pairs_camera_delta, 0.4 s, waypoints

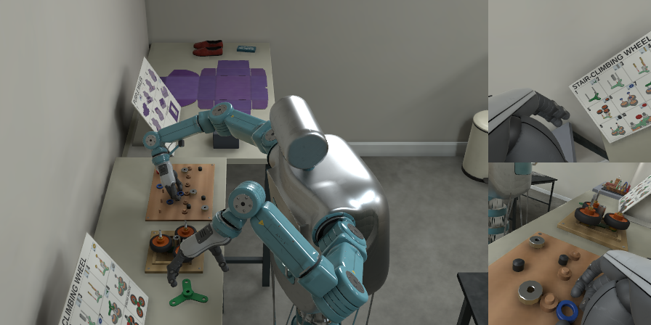R -230 121 2329, 42 74 52, -1 58 -82, 20, tips 17 22 106, 17 71 107, 6 44 74. L -99 244 1414, 0 82 58, 96 -16 24, 96, tips 15 12 123, 21 -106 124, 4 -106 125. Base. Camera 1437, 0 -82 -58

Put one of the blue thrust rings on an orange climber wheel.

R: position x=+0 y=+1 z=+1 grip=-7 thumb thumb_x=+0 thumb_y=+5 thumb_z=+0 index index_x=+0 index_y=-6 index_z=+0 middle middle_x=+0 middle_y=+0 middle_z=+0 | L: position x=+0 y=+0 z=+0 | base forward=+0 left=+0 turn_left=+0.0
